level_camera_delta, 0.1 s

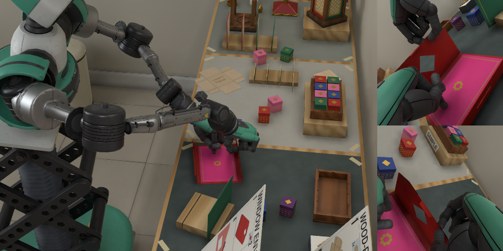R 120 1182 1341, -5 100 1, 88 4 47, 0, tips 19 38 106, 20 53 108, 6 43 68, -9 40 60, -21 40 55. L 49 1247 1428, 23 97 -12, -87 26 42, 0, tips 36 -82 88, 17 -49 125, 6 -44 74, -10 -40 66, -22 -38 60. Base. Camera 1262, -1 63 78, 100 2 0

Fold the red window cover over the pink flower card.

R500501500500500501500t500513492i502487491m500500498r500500498l500500498 L499513502502500502500t499499499i500503499m500500500r500500500l500500500 B500500500
